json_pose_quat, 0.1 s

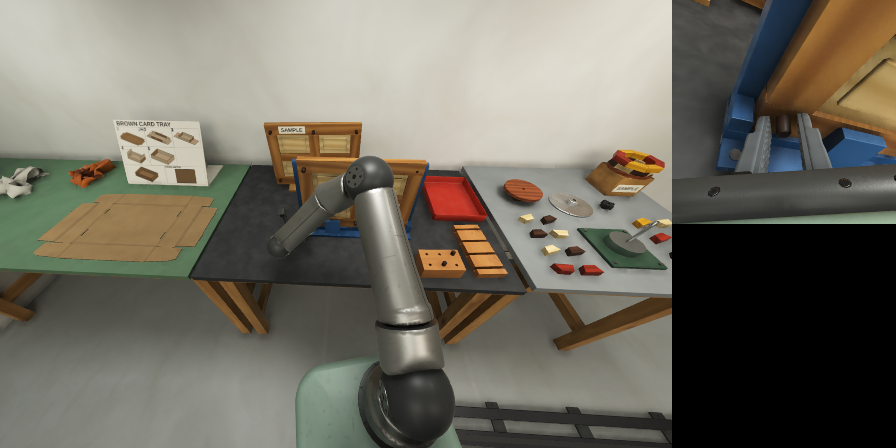R 628 145 64, 79 -43 -43, -18 -85 50, 24. Base. Head -9 47. Camera 11 137 705, 67 -11 -73, -16 -99 0
{"arm": {"position": [0.628, 0.145, 0.064], "rotation": [0.275, 0.845, 0.040, 0.457], "gripper": 0.024}, "base": [0.000, 0.000, 0.000], "head": [-0.159, 0.819]}

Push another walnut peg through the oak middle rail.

{"arm": {"position": [0.614, 0.146, 0.064], "rotation": [0.275, 0.847, 0.041, 0.453]}}
